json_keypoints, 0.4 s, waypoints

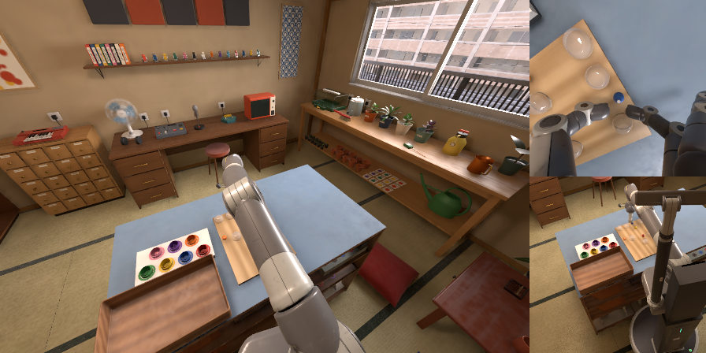R 795 94 69, 0 0 -100, 94 -34 0, 24, tips 0 -25 158, 30 124 157, 0 22 160, -30 123 159. Base. Camera 24 135 854, 77 -20 -61, -25 -97 0
{"arm": {"points": [795.0, 93.6, 188.8, 774.8, 101.4, 68.7, 815.7, 86.4, 68.8], "thumb": [0.0, -24.7, 158.0], "index": [30.3, 124.4, 157.3], "middle": [0.0, 22.2, 160.5], "ring": [-30.3, 122.8, 158.8]}, "base": [0.0, 0.0, 0.000]}

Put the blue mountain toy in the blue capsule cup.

{"arm": {"points": [796.6, 88.8, 144.1, 776.6, 96.2, 24.1, 817.3, 81.3, 24.2], "thumb": [0.0, -24.6, 158.0], "index": [30.3, 123.7, 158.2], "middle": [0.0, 22.3, 160.4], "ring": [-30.3, 125.7, 156.1]}}
